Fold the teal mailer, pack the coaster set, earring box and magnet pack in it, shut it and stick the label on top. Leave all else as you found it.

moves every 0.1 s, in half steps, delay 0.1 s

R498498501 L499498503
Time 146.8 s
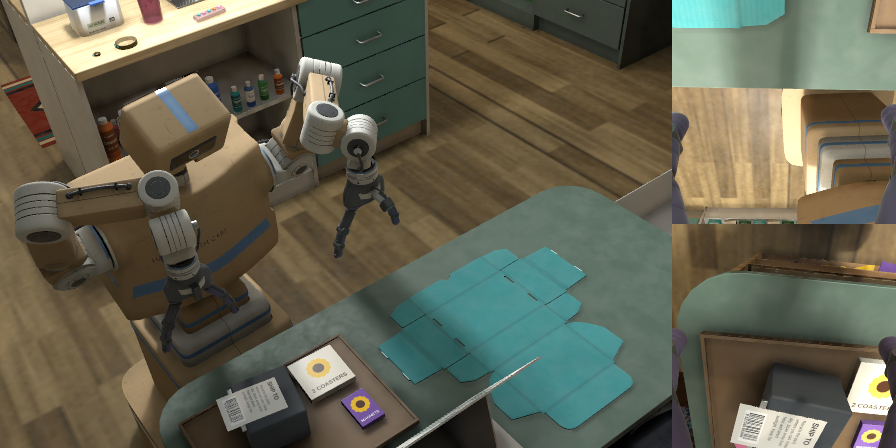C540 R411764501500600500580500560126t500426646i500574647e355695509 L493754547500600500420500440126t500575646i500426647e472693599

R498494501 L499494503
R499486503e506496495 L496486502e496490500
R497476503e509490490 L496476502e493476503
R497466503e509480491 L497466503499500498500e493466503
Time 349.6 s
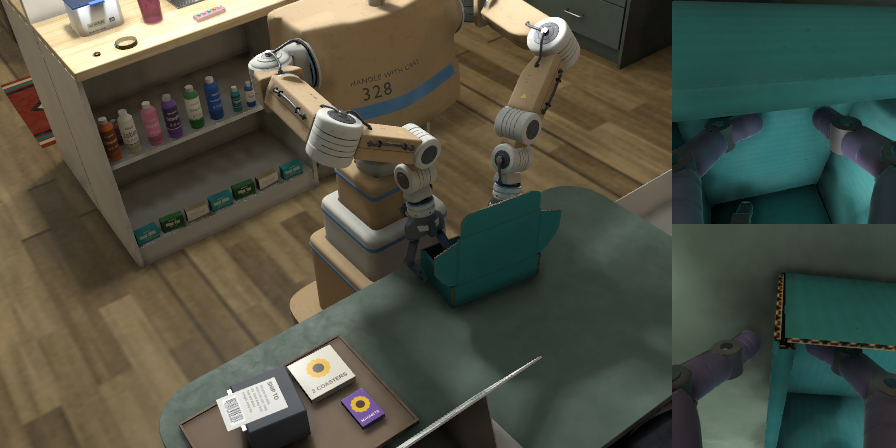C540 R527793559512597477589500546030t500476646i500523646e481696552 L563796567484592464551476417033t500527646i500478645e599699629

Li500482506
Li500481506
hold
R501480502499504498500 Li500480505
R501448502502510495500 Li500479505
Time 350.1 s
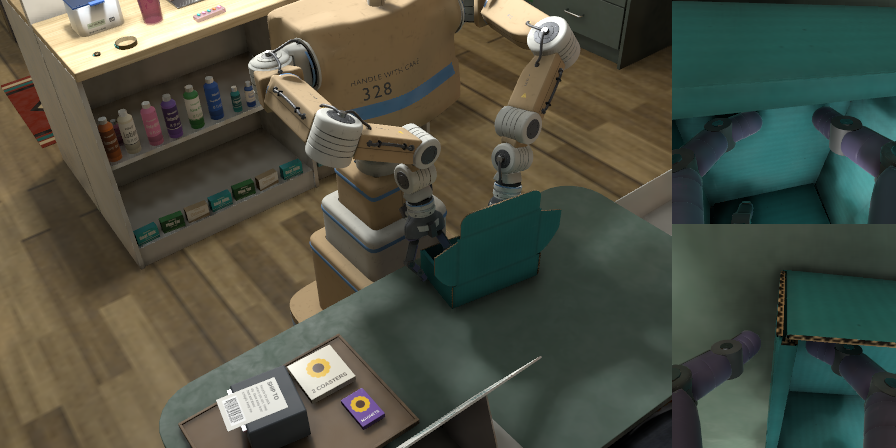C540 R526793559512597477589500545030t500476646i500523646e481695551 L563796566484592464551476417034t500527646i500477645e599699630

R499422498508512488500i500501500e461450487 Li500478505
R496412491514510478500e427446478 Li500477505
R492418482523510468500t500498500i500502500 Li500476505
R487442475532512459500
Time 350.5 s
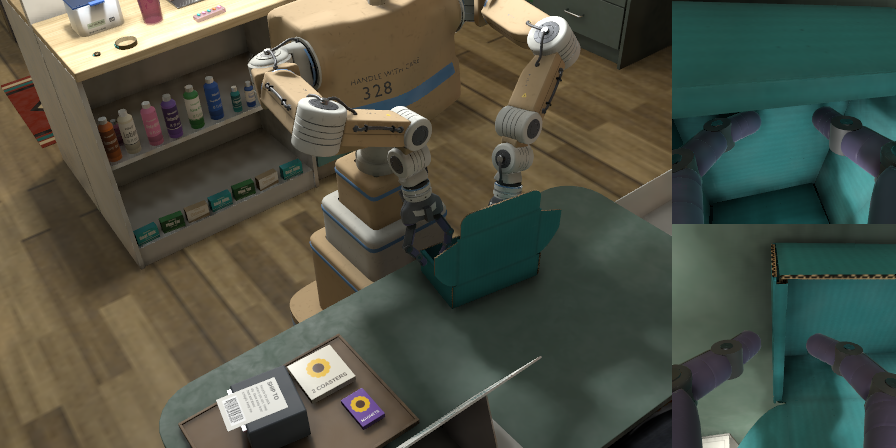C540 R527779558520596481592489538030t500476646i500523646e472687549 L563796566484592464551476417034t500527646i500477646e599699629

R485452465538514452500t500497500i500502500 Li500475504
R484458463539516450500i500502500 Li500475504
R484458463539516450500t500498500i500503500 Li500474504
R485458465539516450500i500502500 Li500474504
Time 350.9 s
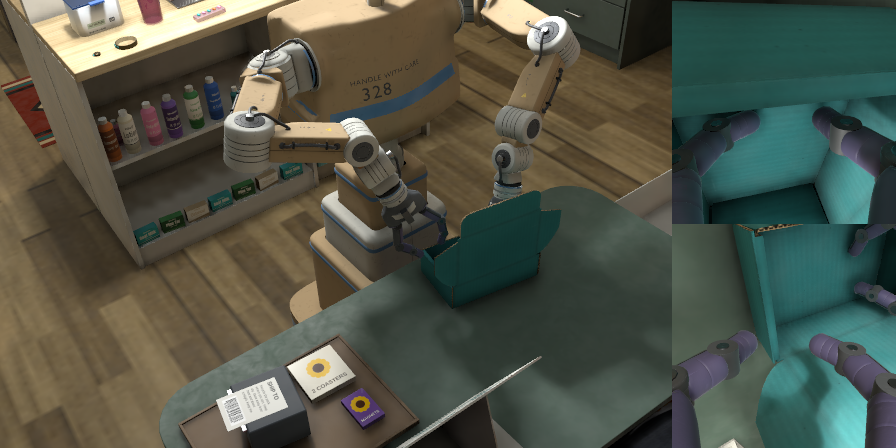C540 R524768552549587501585452521035t500473646i500525647e439691545 L563795566484592464551476417035t500527646i500476646e599699630

R485460465538516448500t500498500i500503500 Li500473504
R486460464538516448500i500502500
R486460464538516448500t500497500i500502500 Li500472504
R485462465538518448500
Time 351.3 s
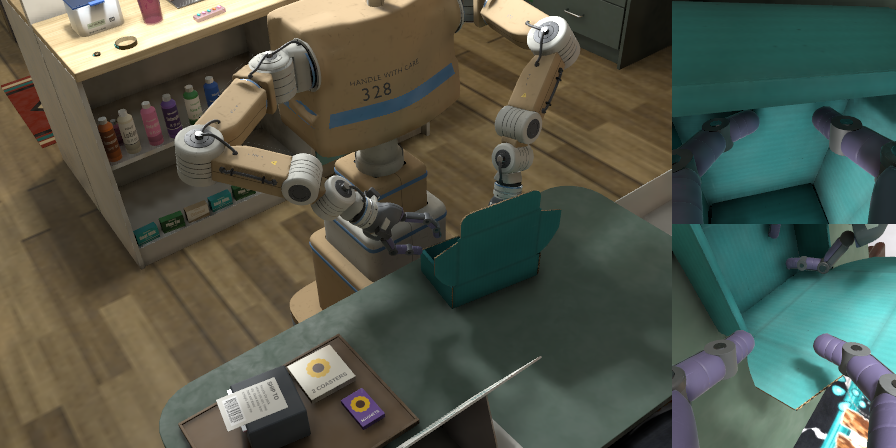C540 R522757544580557516559420490041t500471646i500529647e413702553 L563795566485592464551476417036t500527646i500476646e599699630

R485462465538518448500t500497500i500502500
R485464467538516448500i500502500e483536516 Li500471503
R489472474530512458500e495532509
R493486490514506478500e501516502 Li500470503
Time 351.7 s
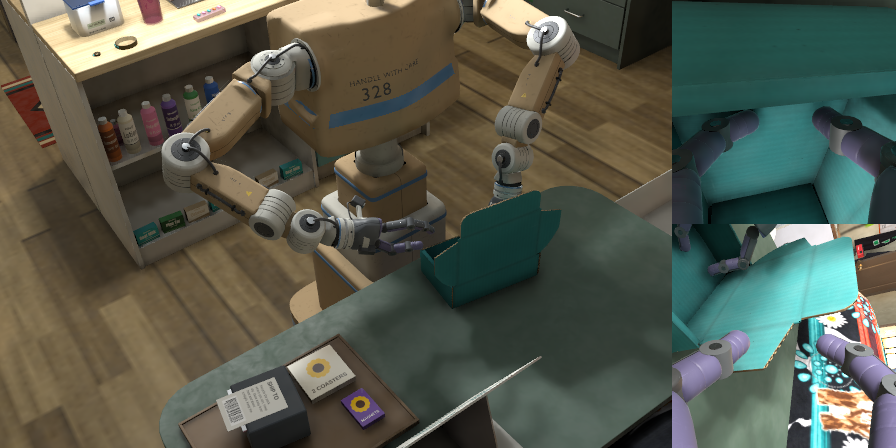C540 R519749537596524516529411464045t500468646i500530647e408708556 L563795566485592464551476417036t500527646i500475646e599699630

Re504506498
R501500502501502497500
R501500502
Li500470503
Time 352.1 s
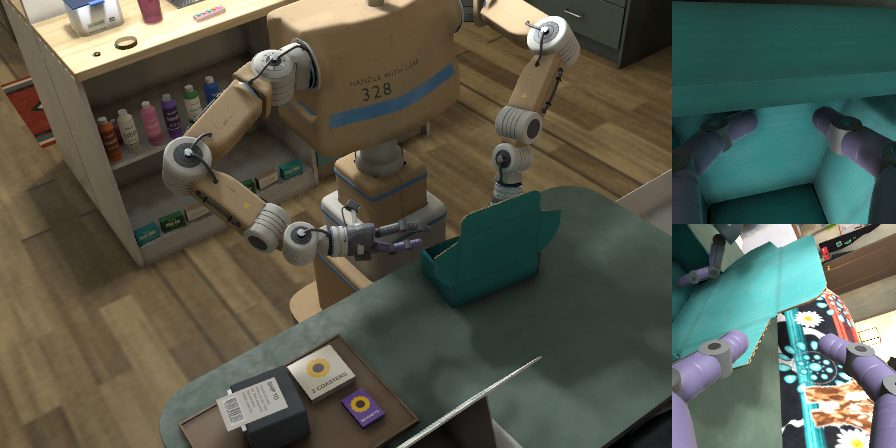C540 R518747535598514515519412457046t500468646i500531647e408710557 L563795566485592464551476417037t500527646i500475646e599699630

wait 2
R502498504
hold
R502498504
Li500469503
hold
R505498502
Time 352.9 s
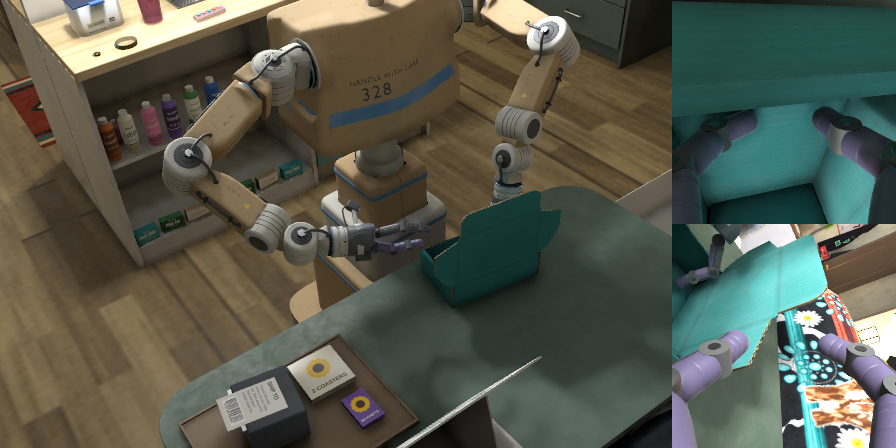C540 R519747535598514515519412457046t500468646i500531647e408710557 L563795566485592464551476417037t500527646i500474646e599699630

R533500505
R562500507
R577502510501500502500
R576502512
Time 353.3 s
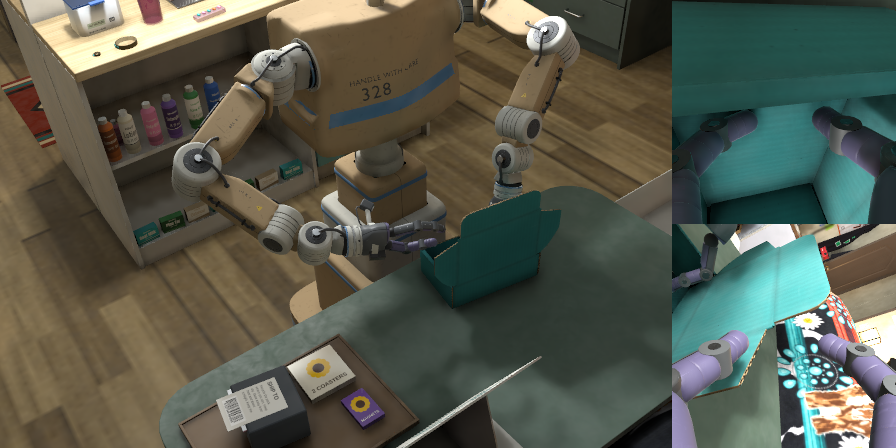C540 R528748536598514515519412457046t500468646i500531647e413711554 L563795566485592464551476417037t500527646i500474646e599699630

R572502518 Li500469503
R565502524497500499500i500499500
R541500519478498490500t500504500i500494499
R513500514458496479500i500497500
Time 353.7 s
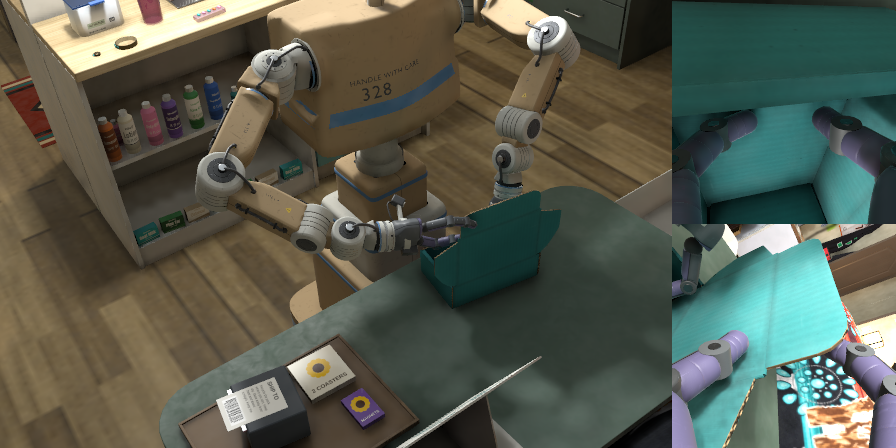C540 R543749540598512515517409463044t500469646i500530646e425716550 L563795566485592464551476417037t500527646i500474646e599699630

R497500512449496474500t500506499i500491498 Li500468502
R494500511447494475500t500512497i500482495
R496502511446492476500t500516495i500476492e515514500
R496504511444490477500t500518495i500474491
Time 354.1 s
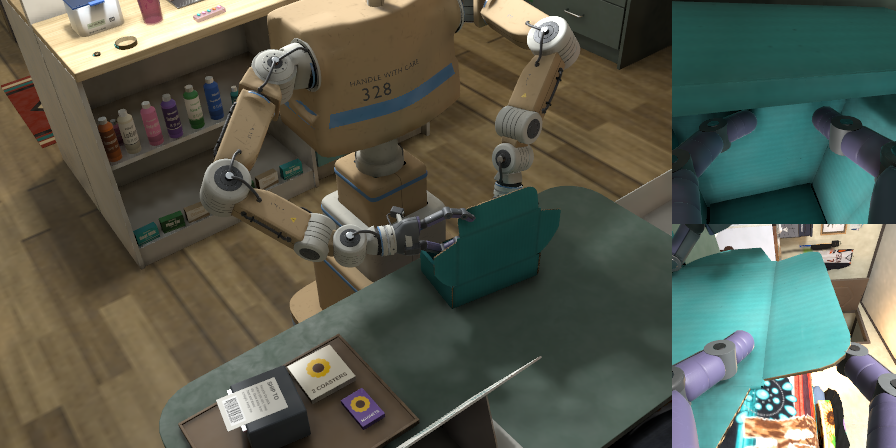C540 R542749542599502517503400495035t500473645i500525646e426720551 L564795566485592464551476417037t500527646i500474646e599699630

R495508509444490477500i500477492
R493514510445488479500t500506499i500485495
R495516509444486481500t500500501i500492498 Li500469503
R496520506443486484500t500497502i500494499
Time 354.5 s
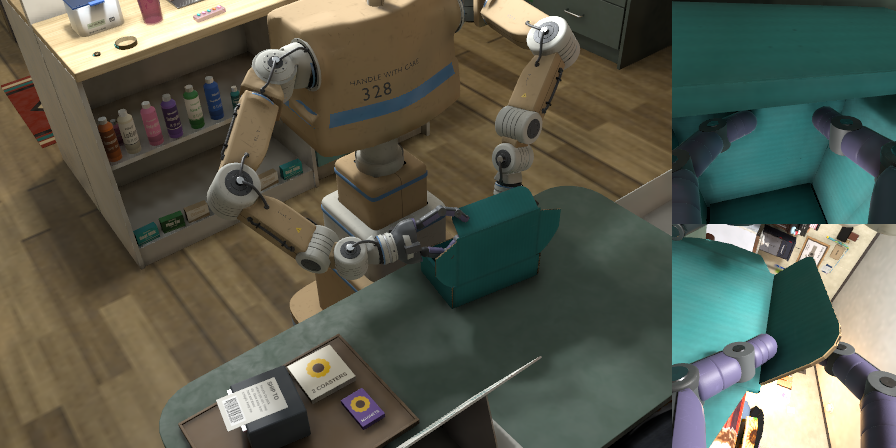C540 R541751545596494527483409539010t500488642i500515644e430723550 L563795566485592463551476418037t500527646i500474646e599699630

R495526504445486485500t500494503i500497500
R497534503453488488500t500495502
R502538499473492494500t500499501i500494498
R506536493496498502500t500501500i500492497
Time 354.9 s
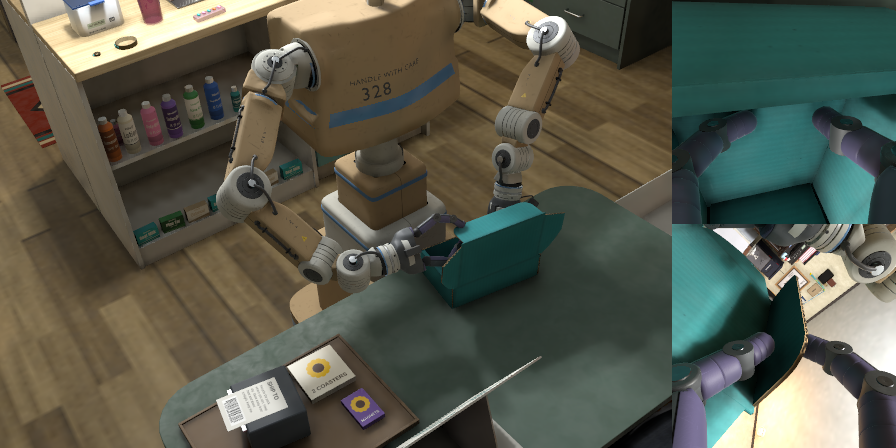C540 R540757545593496535473427563014t500485644i500516645e435725550 L563795566485592464551476417037t500527646i500474646e599699629

R511524480523504507500t500502499i500490496
R513514475537508510500i500492497
R501500497517502503500t500499500i500499500
R486490528485496496500t500494502i500508503
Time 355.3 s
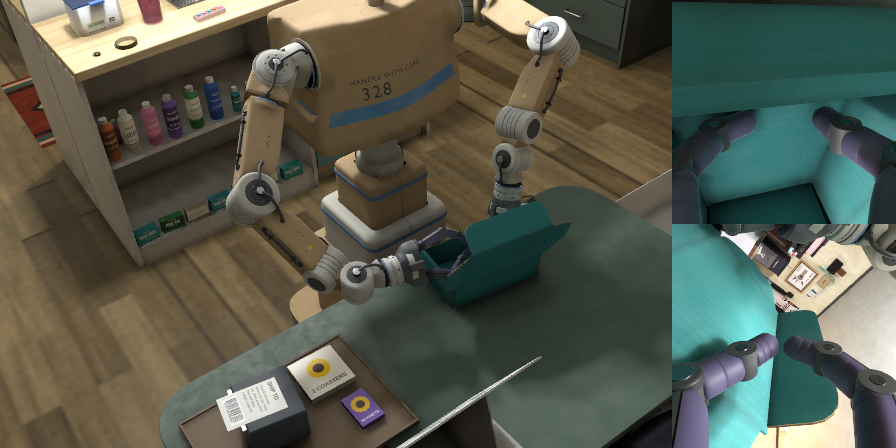C540 R542761542595495532478417552002t500488643i500507642e437729552 L563795566485592464551476417037t500527646i500474646e599699630

R475482542468492492500t500492503i500512504e480468489
R466480541468492492500t500493503e474462490
R450480531481494496500t500495502i500506502
R429480518t500498501
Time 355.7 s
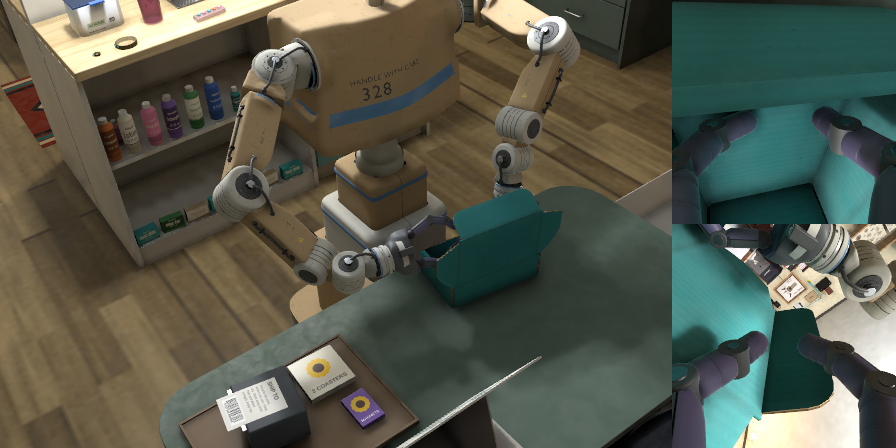C540 R534758549593497537472430566022t500480646i500518646e430722550 L563795566485592464551476417037t500527646i500474646e599699630

R420484496497498499500
R423490480t500501499
R453496484
Li500470503
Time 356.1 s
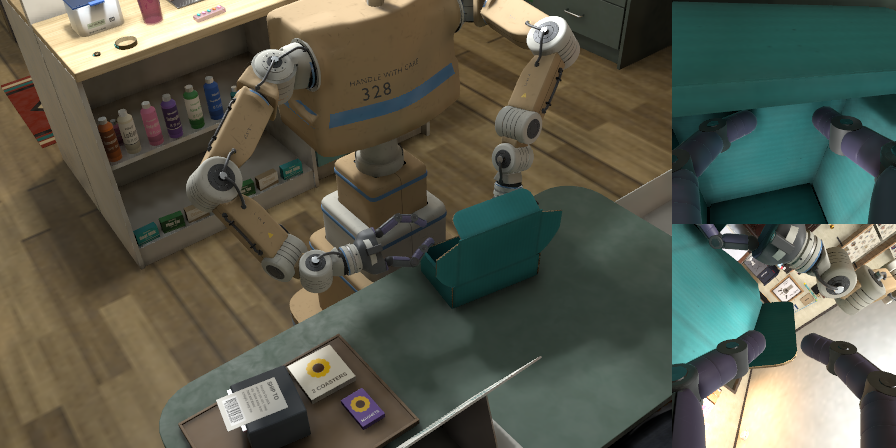C540 R520756547593498537472431567023t500480646i500519646e420718552 L563795566485592464551476417037t500527646i500474646e599699630

R501496502
hold
hold
hold
R489498481475500527500t500499500i500501500e482442493
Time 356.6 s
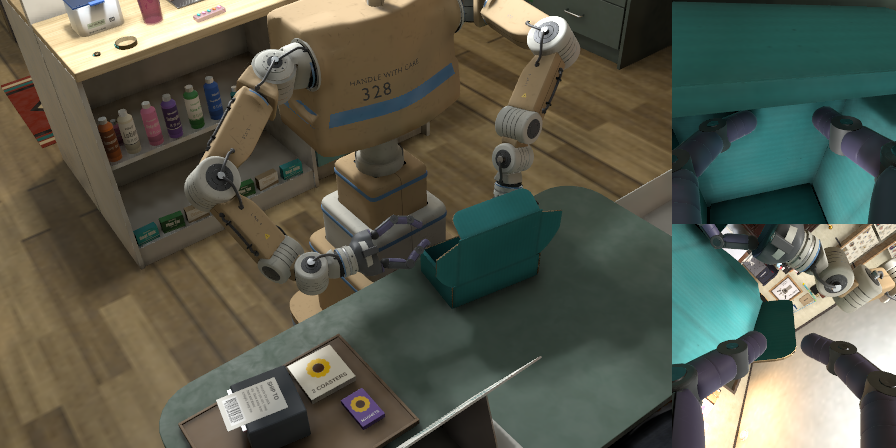C540 R519756547593497537471431566022t500480646i500519646e419718553 L563795566485592464551476417037t500527646i500474646e599699630

R476498460448498551500e468396492
R468496453434492558500i500501500e482384493
R473496455430484555500t500499500i500501500e509404490
R486494458429470543500i500501500
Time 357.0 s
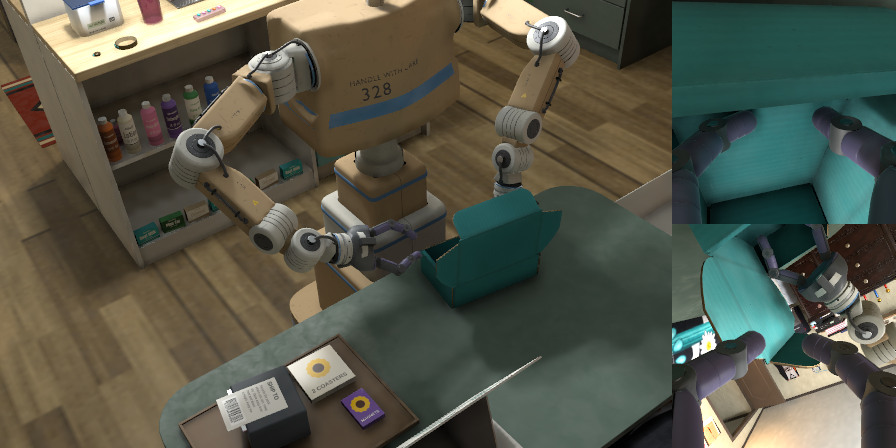C540 R514757537583546532488459590025t500479646i500520647e415697551 L563795566485592464551476417037t500527646i500474646e599699630

R495490465429452527500t500499500i500502500
R507488471431440518500e571446477
R513486475431432511500t500499500e580452482
R516486477433428508500e584458487
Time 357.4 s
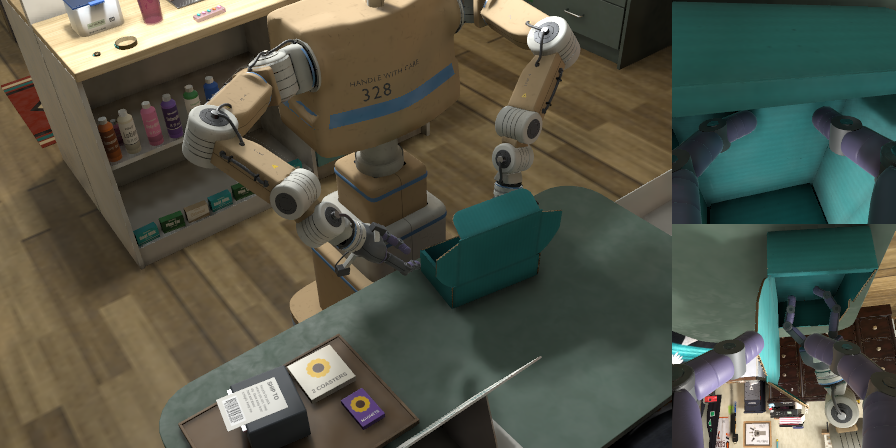C540 R513756530562572531453503588027t500478646i500522647e429685548 L563795566485592464551476417037t500527646i500474646e599699630

R517486479433426508500t500498500i500501500e580458493
R523492483437424506500e582464496 Li500471503
R528496485440422503500i500502500e579472500
R538500492447420499500e580484502
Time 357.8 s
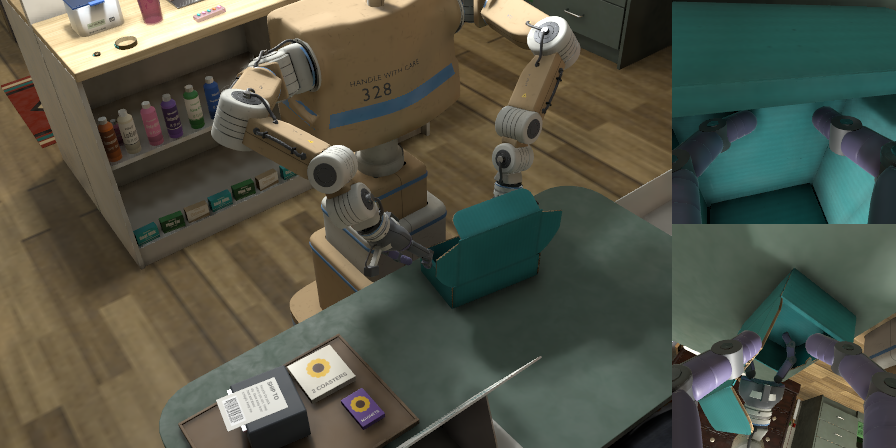C540 R517755526546585525418530548030t500476646i500523647e440679547 L563795566485592464551476417037t500527646i500474646e599699630

R544504496453416497500t500498500i500502500e583490505
R553510501456412495500e589496508
R558512507463418495500e586504512
R567520527472438497500e577516512
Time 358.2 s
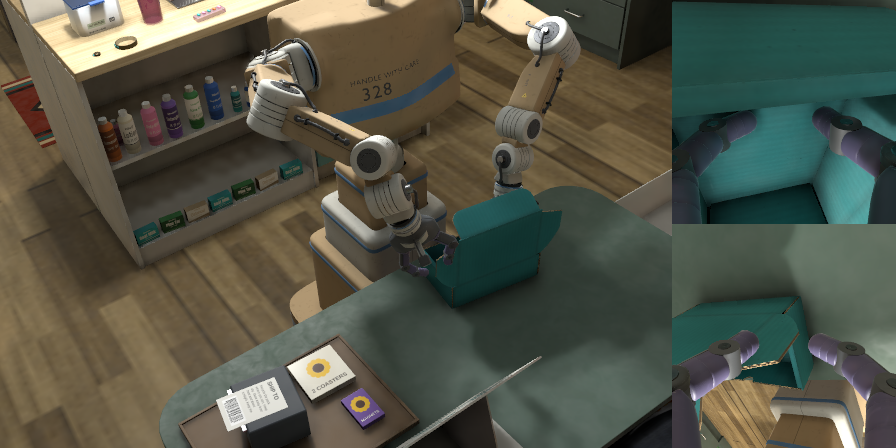C540 R527757525535592520410538479033t500474646i500525647e457676548 L563795566485592464551476417037t500527646i500474646e599699630

R573524551482464499500e564520511
R553518544491484500500e543514509
R522504521497494499500
hold
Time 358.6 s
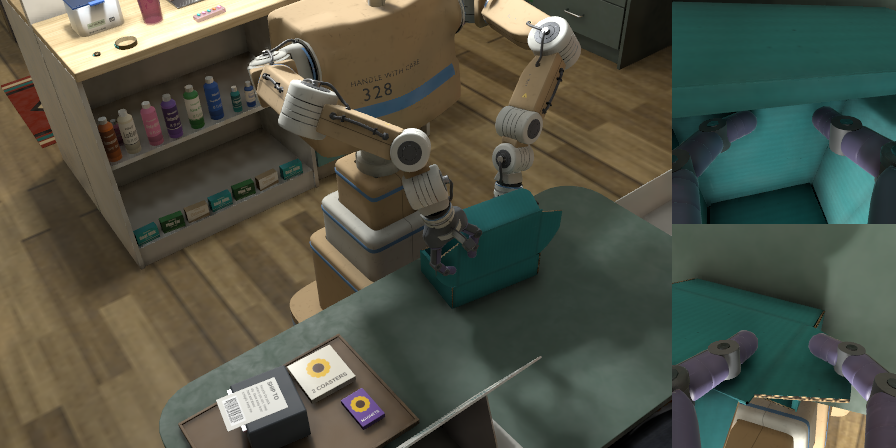C540 R539761532530594518419535454034t500474646i500525647e470679550 L563795566484592464551476417037t500527646i500474646e599699629

hold
R499498503
hold
R496498506501510502500t500497500i500503500
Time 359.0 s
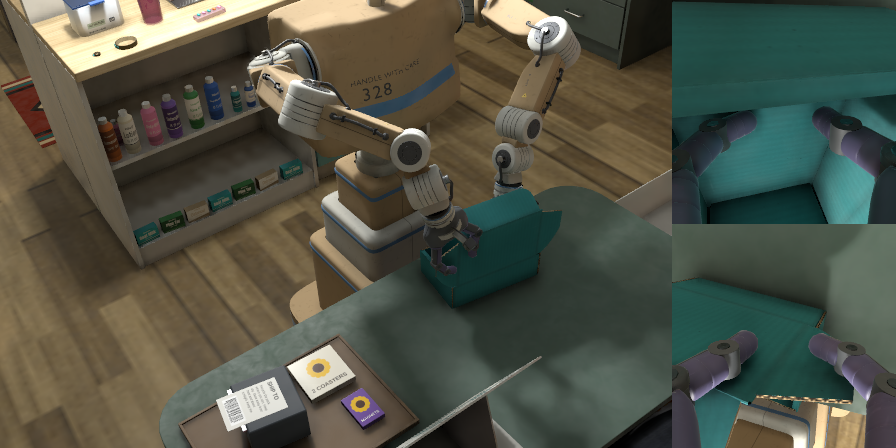C540 R539761532531593518419536454034t500474646i500525647e471679550 L563795566485592464551476417037t500527646i500474646e599699630

R490496513506530508500
R484496518513546514500t500496500i500505500
R486498522518554512500i500503500
R487500521521554508500t500497500i500504500 Li500472503
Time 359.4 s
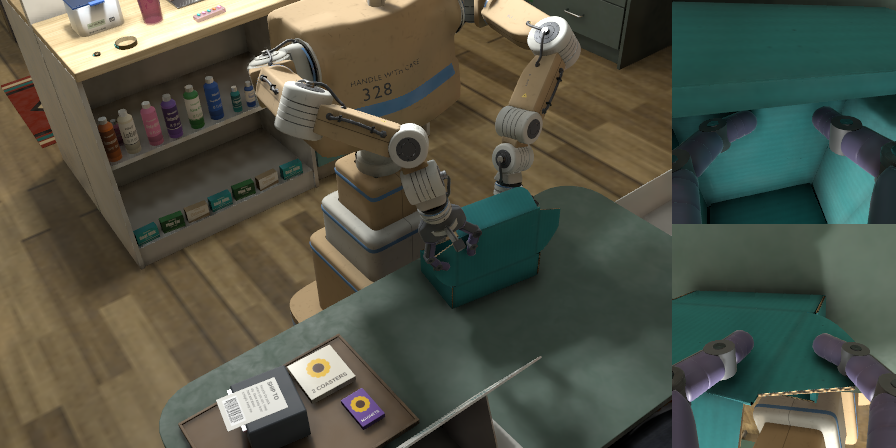C540 R536761535529594517407532483042t500470646i500529647e467680549 L563795566484592464551476417037t500527646i500474646e599699630

R489500520523552503500i500504500
R492502521527552501500t500498501i500504500
R497502519530550500500t500498500 Li500472504
R503502516534546498500t500501500i500499500
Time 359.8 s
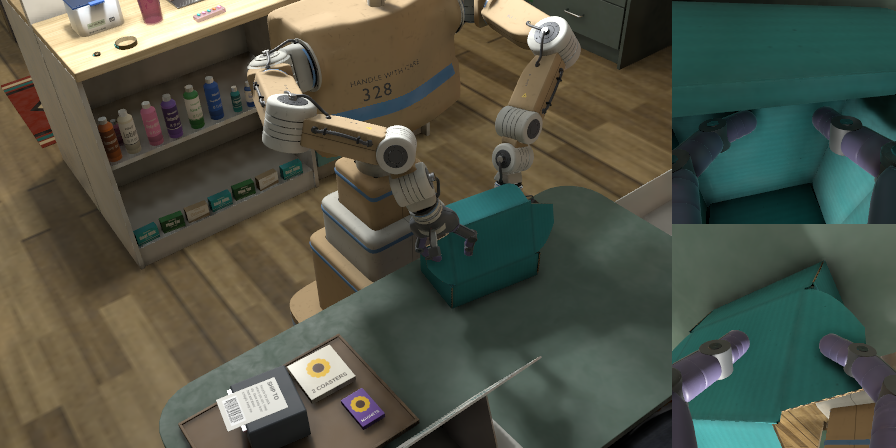C540 R535762538535591522408530526048t500468646i500533647e460685546 L563795566485592464551476417037t500527646i500474646e599699630

R509502516537544494500t500501500
R514504511541542493500t500505500i500495500
R518504505540538491500t500503499i500496499 Li500477503
R521504504538536492500t500510498i500487497
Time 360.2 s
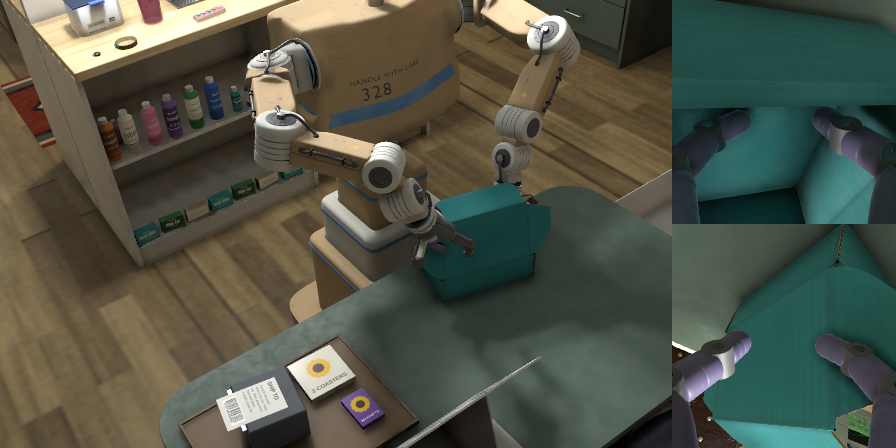C540 R537763540546582533420522556041t500470646i500528646e457691545 L563795566484592464551477417042t500527646i500470647e599698630

R522504505533534492500t500518494i500475491 Li500478503
R520504506529532491500t500518495i500477492 Li500479503
R517504503525534493500t500523491i500472487 Li500480503
R514504502523532492500t500513496i500485495
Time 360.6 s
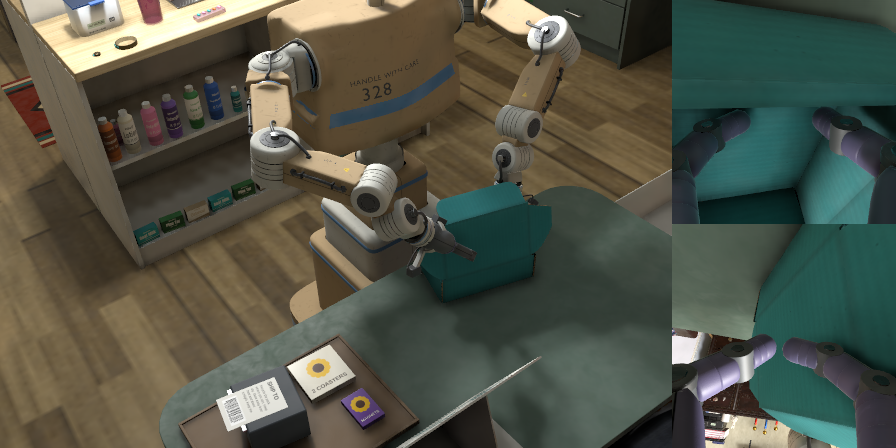C540 R542764541561570538441508580000t500491640i500502638e452702544 L563795566484592464551477417042t500527646i500469647e599699630

R512504501519528494500t500513496i500486495 Li500481504
R511504500518522496500t500507499i500494499 Li500482504
R510504498517516499500t500502500i500501502 Li500482504
R508502499513512499500t500496502i500509505 Li500482504
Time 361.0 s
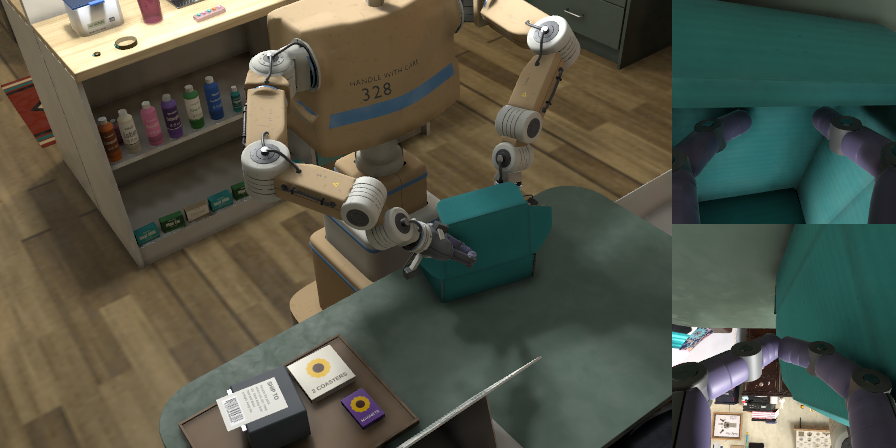C540 R544764540568563537454498589000t500491643i500503640e449707544 L563795566484592465551477417041t500527646i500470647e599699630

Rt500496502i500509505 Li500483504
R501500502t500499501i500504502
Rt500511495i500486493 Li500484504
R499498503496498502500t500513494i500483491
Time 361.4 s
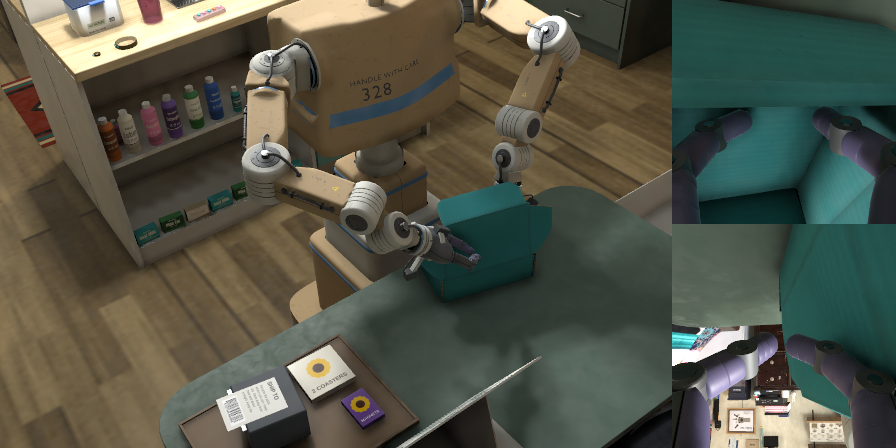C540 R545765540570561537457495590003t500488644i500508644e449709545 L563795566484592465551477417040t500527646i500471647e599699630

R496496506491494500500t500505498i500493497
R494492507487488499500t500492502i500510503 Li500485504
R489490505487482501500t500487503i500517504
R489488505488476503500t500485503i500522505
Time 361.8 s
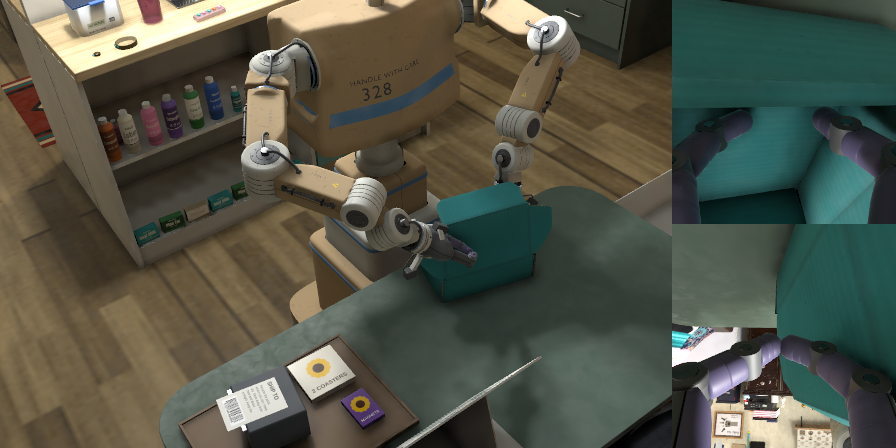C540 R543764540567564537452501587002t500488644i500507643e449707544 L563795566484592465551477417040t500527646i500471647e599699630

R488488503492470506500i500520503 Li500485504
R476478495494472507500i500516501 Li500486504
R450454481
R428436471498496501500
